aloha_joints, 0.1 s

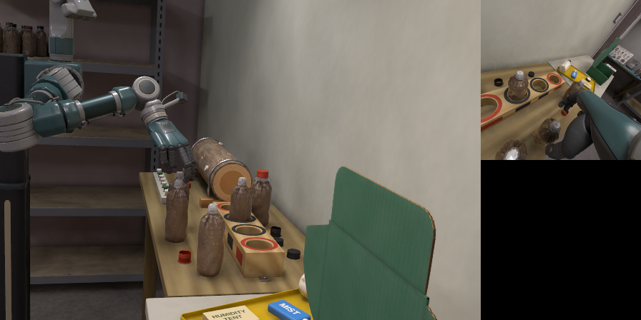R joints 127 109 -115 128 -129 91 -97, 377 -479 179, 16 7 -98, 44 -90 0, 74, tips 15 2 124, 24 91 126, 6 92 125, -10 40 66, -21 39 60. Torso joints 733. Base. Camera 201 -1799 489, 24 95 -20, 97 -23 7
[2.225, 1.905, -2.011, 2.229, -2.255, 1.592, -1.698, 0.78, 0.015, 0.002, 0.124, 0.024, 0.091, 0.126, 0.006, 0.092, 0.125, -0.010, 0.040, 0.066, -0.021, 0.039, 0.060, 0.733, 0.000, 0.000, 0.000]

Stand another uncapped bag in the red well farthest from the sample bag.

[2.228, 1.926, -2.068, 2.223, -2.296, 1.549, -1.692, 0.68, 0.015, 0.007, 0.124, 0.024, 0.088, 0.126, 0.006, 0.087, 0.125, -0.010, 0.041, 0.066, -0.021, 0.039, 0.060, 0.735, 0.000, 0.000, 0.000]
